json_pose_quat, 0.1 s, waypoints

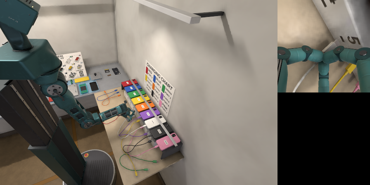R 446 252 31, 50 20 -84, 72 -64 27, 1, tips 0 -9 136, 6 3 134, -9 5 136. Base. Camera 445 -524 1016, 5 74 -67, 100 -4 3
{"arm": {"position": [0.446, 0.252, 0.031], "rotation": [0.018, 0.862, 0.421, 0.280], "gripper": 0.001, "thumb": [0.000, -0.009, 0.136], "index": [0.006, 0.003, 0.134], "middle": [-0.009, 0.005, 0.136]}, "base": [0.000, 0.000, 0.000]}

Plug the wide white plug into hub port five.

{"arm": {"position": [0.447, 0.252, 0.031], "rotation": [0.019, 0.862, 0.421, 0.282], "gripper": 0.000, "thumb": [0.000, 0.002, 0.128], "index": [-0.006, -0.003, 0.124], "middle": [0.006, -0.004, 0.124]}}
